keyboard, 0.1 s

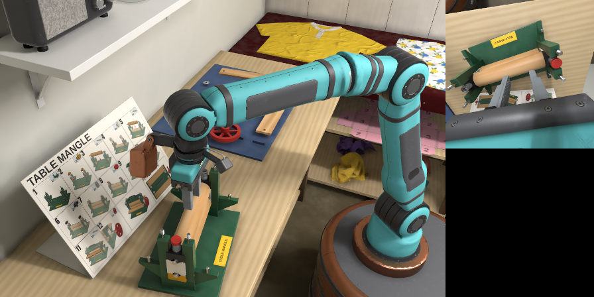R -62 705 731, 0 100 0, -31 -1 -95, 37. Base. Camera 934, 1 61 79, 100 -1 0

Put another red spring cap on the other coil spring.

> d10 w22 e2
